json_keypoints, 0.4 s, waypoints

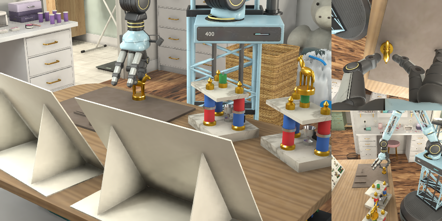R 430 -311 93, 0 0 -100, 95 -30 -1, 30, tips 0 -27 175, 30 125 157, 0 26 178, -30 124 157. Camera 2351 1 659, -94 -10 -34, -10 99 -2
{"arm": {"points": [430.1, -311.5, 213.1, 405.9, -303.7, 93.3, 453.3, -318.4, 93.0], "thumb": [0.0, -27.4, 175.5], "index": [30.3, 124.6, 157.0], "middle": [0.0, 25.6, 178.3], "ring": [-30.3, 124.3, 157.0]}}

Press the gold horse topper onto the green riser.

{"arm": {"points": [429.6, -311.2, 202.0, 412.9, -305.8, 82.1, 445.9, -316.0, 82.0], "thumb": [0.0, -19.7, 176.2], "index": [30.3, 124.7, 156.9], "middle": [0.0, 16.8, 178.3], "ring": [-30.3, 124.4, 156.9]}}
